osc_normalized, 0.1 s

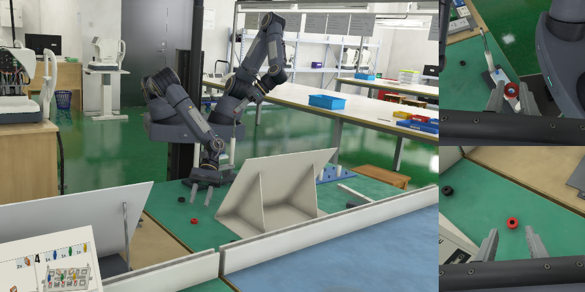R 666 -128 812, 60 -37 -71, -53 -85 0, 43. L 325 107 1080, -17 -69 -71, -97 24 0, 23. Base. Camera 1974 -493 1389, -92 30 -26, 29 95 7

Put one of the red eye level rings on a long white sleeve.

[0.000, 0.000, 0.000, 0.000, 0.000, 0.000, 0.22, -0.062, 0.019, -0.011, 0.000, 0.000, 0.000, 1.00, 0.000, 0.000, 0.000]
